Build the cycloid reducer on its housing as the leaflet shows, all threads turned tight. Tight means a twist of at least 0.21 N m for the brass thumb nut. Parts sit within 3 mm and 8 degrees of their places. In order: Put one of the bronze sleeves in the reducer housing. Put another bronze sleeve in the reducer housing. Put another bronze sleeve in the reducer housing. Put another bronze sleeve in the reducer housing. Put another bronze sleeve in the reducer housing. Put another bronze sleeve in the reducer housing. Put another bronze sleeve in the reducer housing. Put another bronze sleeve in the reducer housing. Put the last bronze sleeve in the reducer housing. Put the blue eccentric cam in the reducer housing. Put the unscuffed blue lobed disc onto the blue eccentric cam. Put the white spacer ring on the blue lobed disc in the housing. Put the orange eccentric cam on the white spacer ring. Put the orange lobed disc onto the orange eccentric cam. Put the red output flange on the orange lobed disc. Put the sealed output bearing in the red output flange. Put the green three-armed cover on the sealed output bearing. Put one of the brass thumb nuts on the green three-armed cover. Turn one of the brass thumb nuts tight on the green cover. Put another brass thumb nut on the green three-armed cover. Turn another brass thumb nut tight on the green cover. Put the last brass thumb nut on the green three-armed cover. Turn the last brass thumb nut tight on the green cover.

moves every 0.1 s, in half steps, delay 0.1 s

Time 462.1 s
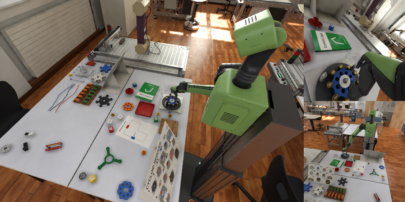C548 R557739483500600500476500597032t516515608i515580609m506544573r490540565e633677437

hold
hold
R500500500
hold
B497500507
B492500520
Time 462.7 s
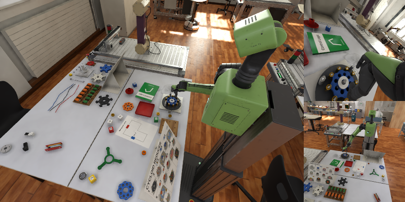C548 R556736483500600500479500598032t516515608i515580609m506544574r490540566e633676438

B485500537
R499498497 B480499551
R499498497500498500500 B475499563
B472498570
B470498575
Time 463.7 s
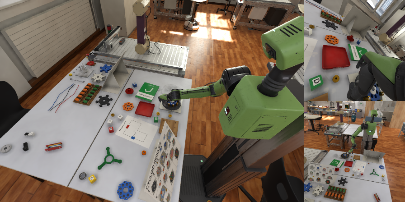C548 R530736450500600500442500581032t516515608i515580609m506544574r490540566e618677438

B485499535
B491500520
R500500500
R501502503
hold
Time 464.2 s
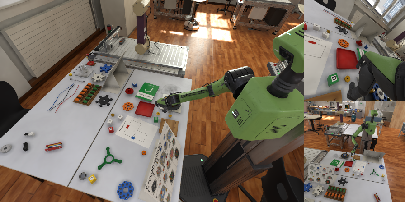C548 R526736440500600500433500574032t516515608i515580609m506544574r490540566e614676438

R500500500
hold
hold
hold
R495488482500494500500
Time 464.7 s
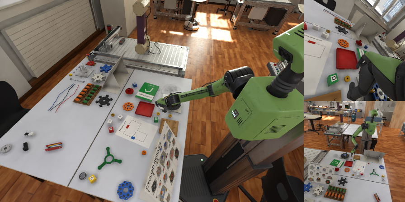C548 R526736440500600500433500575032t516515608i515580609m506544574r490540566e615676438

R491474463500488500500
R485458440500480500500
R480448425500474500500
R479444416500472500500
R479444416500472500500
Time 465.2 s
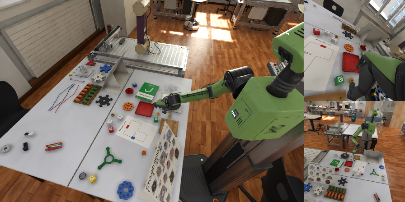C548 R523729429500600500424500565032t516515608i515580609m506544574r490540566e614679435

R477444415500470500500
R478442414500470500500
R478444414500468500500
R479446416500468500500
R483454428498474499500
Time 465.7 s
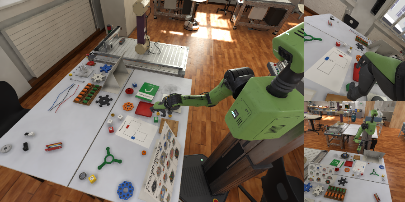C548 R517714408500600500410499543032t516515608i515580609m506544574r490540566e607687421

R486464445498480499500
R492480468500488500500
hold
hold
hold
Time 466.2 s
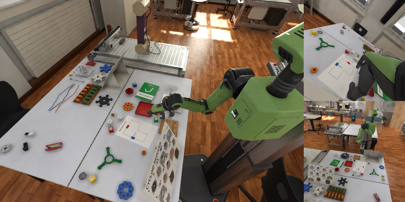C548 R514706397500600500404500529032t516515608i515580609m506544574r490540566e601690411

hold
hold
R501502498
hold
hold
hold
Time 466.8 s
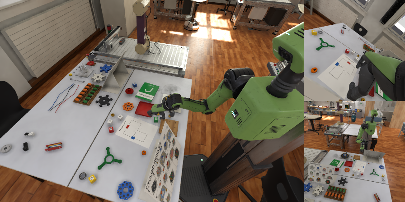C548 R515706397500600500404500529032t516515608i515580609m506544574r490540566e601691411

B500500499
B500500495
B500500489
B500500482
R500500500500500500500 B500500477
B500500471
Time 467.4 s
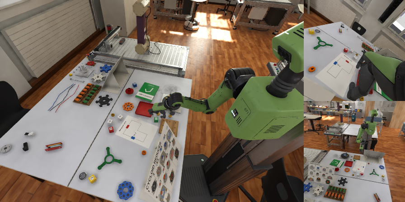C548 R516706400500600500405500532032t516515608i515580609m506544574r490540566e603691411

R500500500 B500500466
B500500460
B500500455
B500500450
R502500501 B500500445
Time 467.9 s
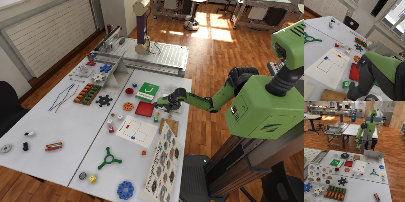C548 R525706415500600500410500545032t516515608i515580609m506544574r490540566e612691414

B500500441
B500500437
B500500432
B500500428
B500500425
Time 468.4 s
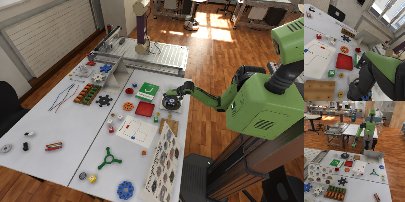C548 R543706437500600500423500563032t516515608i515580609m506544574r490540566e627690416

B500500422
B500500418
R502498501 B500500415
B500500414
B500500412
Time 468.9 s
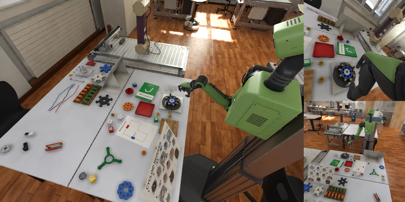C548 R573706458500600500444500583032t516515608i515580609m506544574r490540566e647690414

B500500410
B500500409
B500500409
B500500409
B500500408
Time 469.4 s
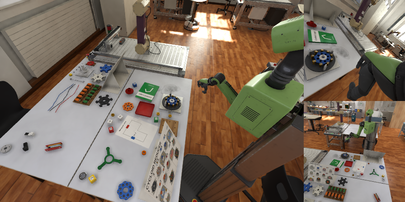C548 R611706470500600500473500596032t516515608i515580609m506544574r490540566e668690405

B500500408
B500500409
B500500411
R500500500 B500500413
B501500415
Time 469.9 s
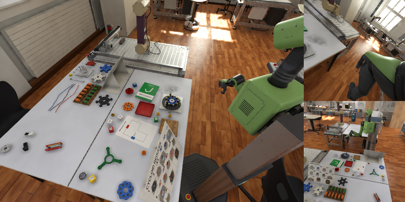C548 R652706469500600500505500600032t516515608i515580609m506544574r490540566e684690390

B501500418
B500500420
B499500423
B500500427
B500500430
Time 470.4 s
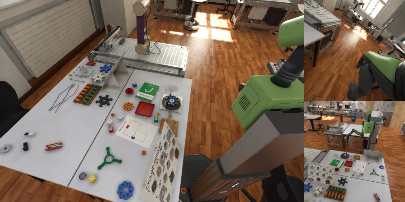C548 R686706458500600500533500594032t516515608i515580609m506544574r490540566e695690372

B500500434
B500500438
B500500443
B500500448
B500500454
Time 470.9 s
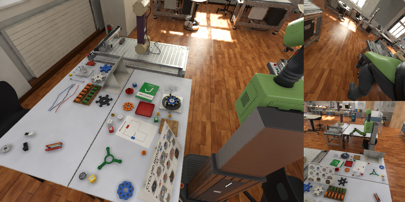C548 R709706442500600500554500584032t516515608i515580609m506544574r490540566e699690356

R499500502 B500500459
B500500464
B500500469
B500500474
B500500480
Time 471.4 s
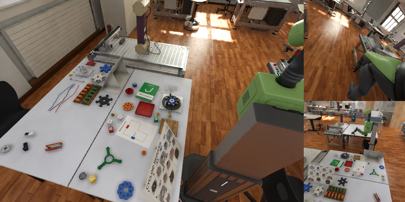C548 R721706431500600500564500577032t516515608i515580609m506544574r490540566e700690346

B500500487
R499500502 B500500493
B502500499
B507500505
B516501512
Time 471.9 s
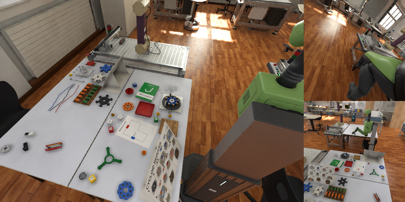C548 R724706428500600501567500574032t516515608i515580609m506544574r490540566e700691344

B525501519
B535501524
R500502507 B543501529
R499500504 B550502536
B557503542
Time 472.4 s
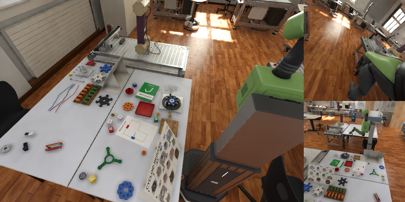C548 R722706452500600501560500580032t516515608i515580609m506544574r490540566e704691362

B562503545
B567503546
B571503549
B573504552
B574504553
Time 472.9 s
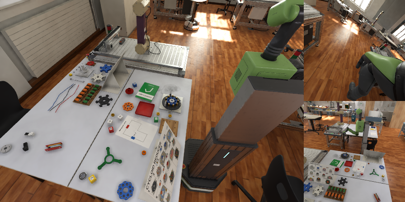C548 R711706499500600500546500589032t516515608i515580609m506544574r490540566e708691406

B573504552
B572504550
B569504550
B566503546
B561503542
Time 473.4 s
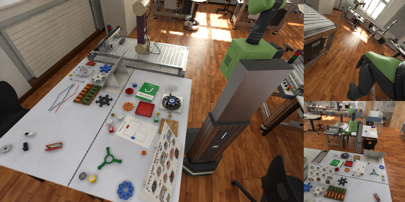C548 R689706547500600500528500596032t516515608i515580609m506544574r490540566e704691456

B555502539
R499498497500500500500 B548502534
B540502528
B532501523
B523501515
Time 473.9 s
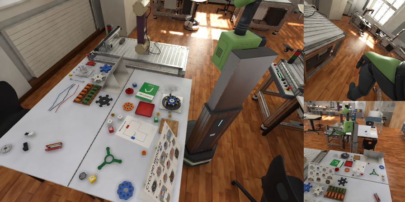C548 R669706578500600500516500599032t516515608i515580609m506544574r490540566e695691492

R502498494 B514501508
R502498494
B501501505
B499501511
B499501518
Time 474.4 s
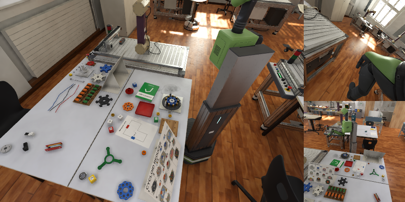C548 R665706583500600500513500599032t516515608i515580609m506544574r490540566e693691500

B500501523
R499500502 B500501528
B500501533
B500501538
B500501544
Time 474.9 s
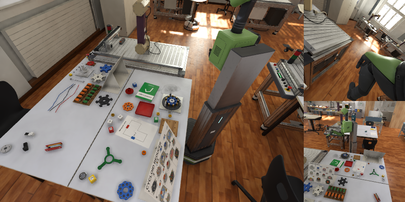C548 R654706586500600500504500600032t516515608i515580609m506544574r490540566e689691504

R497500501 B500501548
B500501553
B500501557
B499501561
B499501566
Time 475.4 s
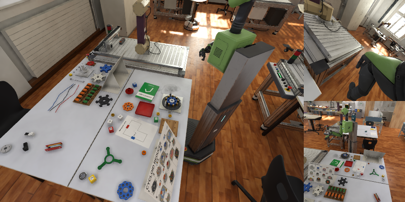C548 R631706588500600500486500599032t516515608i515580609m506544574r490540566e681691514

B499501570
B499501574
R497500501 B499501577
B500501580
B500501583
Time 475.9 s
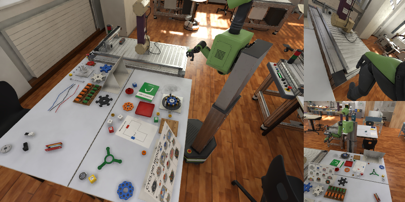C548 R598706583500600500461500592032t516515608i515580609m506544574r490540566e666691524

B499501584
B498501586
B499501588
B499501590
B499501591
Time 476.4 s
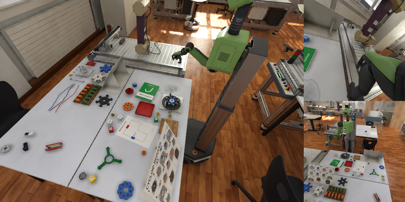C548 R563706567500600500435500576032t516515608i515580609m506544574r490540566e646691531

B499501592
B499501592
B498501591
B498502590
B499502590
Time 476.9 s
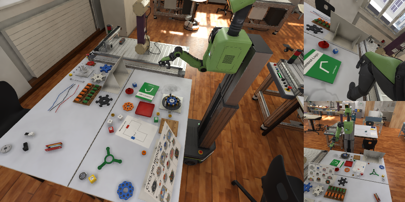C548 R533706539500600500414500551032t516515608i515580609m506544574r490540566e623691532

B499502589
B499502586
B499502585
B499502582
B499502579
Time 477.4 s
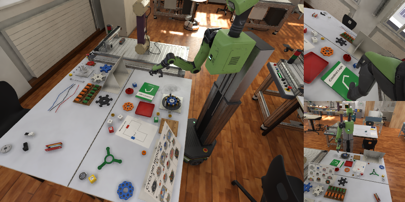C548 R515706505500600500402500522032t516515608i515580609m506544574r490540566e602691525

B499502576
B499502573
B499502568
B499502565
B499502561
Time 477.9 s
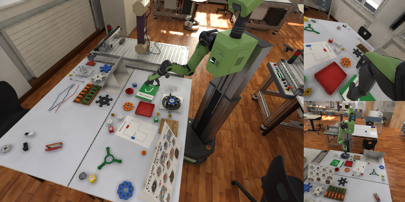C548 R508706472500600500400500496032t516515608i515580609m506544574r490540566e586691515

B500502556
B500502552
R500500500 B500502545
B499502541
B499502535
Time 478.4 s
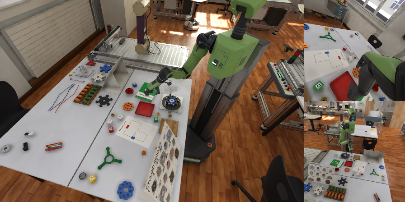C548 R508706449500600500403500477032t516515608i515580609m506544574r490540566e577691505

R502500501 B499502531
B499502525
B499502519
B499502513
R501500503 B499502508
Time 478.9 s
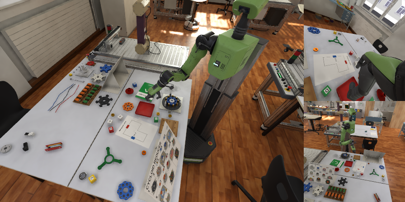C548 R510706437500600500405500468032t516515608i515580609m506544574r490540566e573691499

hold
hold
hold
R500502500 B500500500
R500512500e500512500
R500528500e500528500
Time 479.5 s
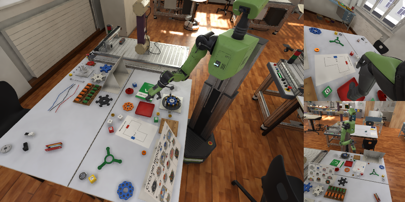C548 R510706436500600500406500467032t516515608i515580609m506544574r490540566e572691498

R500542500e500542500
R500552500e503546502
R500552500e503546502
R501550498e503544502
R501544498e502544501
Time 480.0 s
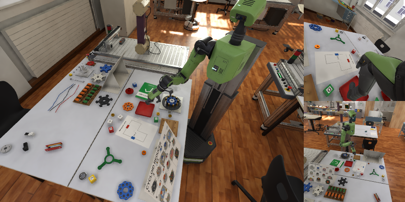C548 R510717437500600500406500467032t516515608i515580609m506544574r490540566e573700499

R500542500e500544500
R500542500e500544500
R500544500e500544500
R501544498e500544500
R501544498e500544500
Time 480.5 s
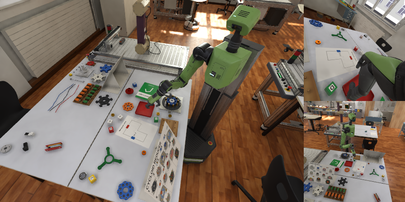C548 R510729436500600500406500467032t516515608i515580609m506544574r490540566e573711499

R500538500e497544498
R500524500e493538496
R500508500
hold
hold
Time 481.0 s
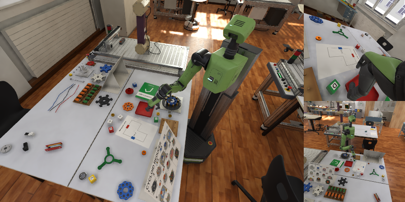C548 R510736436500600500405500467032t516515608i515580609m506544574r490540566e572721498

hold
hold
Rt500499500
Rt500497505i499504506
Rt503489513i499513514
Rt501481515i500521514
